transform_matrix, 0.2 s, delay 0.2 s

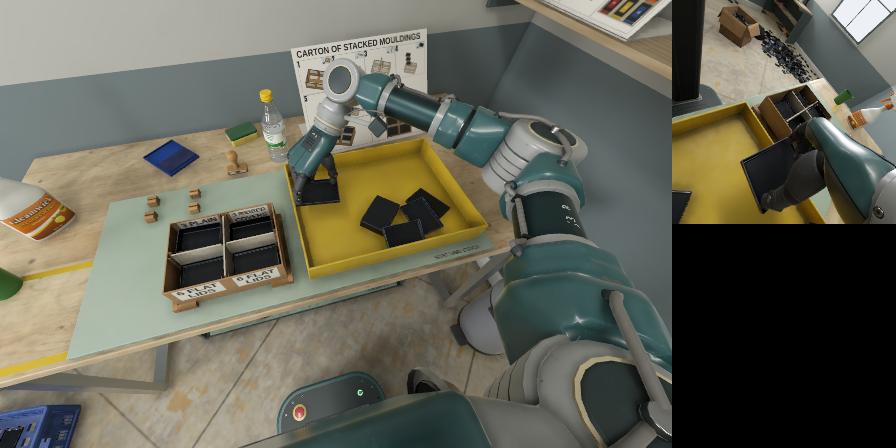R 516 -79 139, 0 -1 -100, -43 90 -1, 57, tips 16 -5 124, 12 91 125, 6 44 74, -10 40 66, -21 39 60. Base. Camera 123 -22 579, 55 -15 -83, -26 -97 0
matrix: -0.901 -0.433 0.002 0.516 -0.433 0.901 -0.012 -0.079 0.003 -0.011 -1.000 0.139; gripper: 0.057; thumb: 0.016 -0.005 0.124; index: 0.012 0.091 0.125; middle: 0.006 0.044 0.074; ring: -0.010 0.040 0.066; little: -0.021 0.039 0.060
base: 0.000 0.000 0.000

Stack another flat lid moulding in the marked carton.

matrix: -0.881 -0.474 0.002 0.486 -0.474 0.881 -0.006 0.025 0.001 -0.006 -1.000 0.139; gripper: 0.068; thumb: 0.016 -0.012 0.123; index: 0.012 0.098 0.123; middle: 0.006 0.044 0.075
